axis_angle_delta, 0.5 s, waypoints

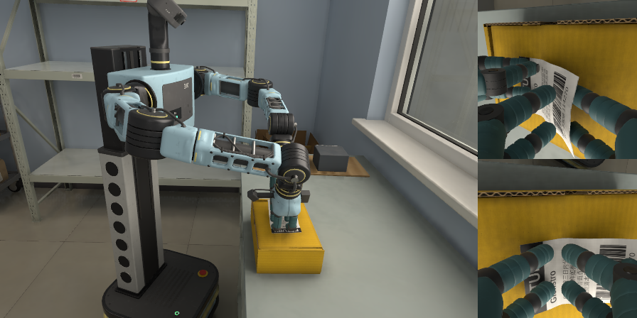R 542 -250 867, -13 39 -91, -34 85 41, 6, tips 19 -11 131, 19 11 131, -19 11 131, -19 -10 131. L 529 -186 890, 20 -52 -83, -30 77 -56, 8, tips 19 15 131, 19 -9 131, -19 -9 131, -19 14 131. Base. Camera 658 -953 1331, -30 87 -38, 94 33 3

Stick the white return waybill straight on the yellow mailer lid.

right position: 0.1 -0.1 -0.8; rotation: -0.37 0.93 -0.07 0.2; gripper: 1.9; thumb: -0.1 -1.2 0.3; index: 0.0 0.0 0.0; middle: 0.0 0.0 0.0; ring: 0.0 -1.5 0.4
left position: 0.1 0.0 0.0; rotation: 0.57 0.81 0.09 0.1; gripper: 1.7; thumb: 0.1 0.9 0.2; index: 0.0 0.0 0.0; middle: 0.0 0.0 0.0; ring: 0.0 0.3 0.0
base: 0.0 0.0 0.0
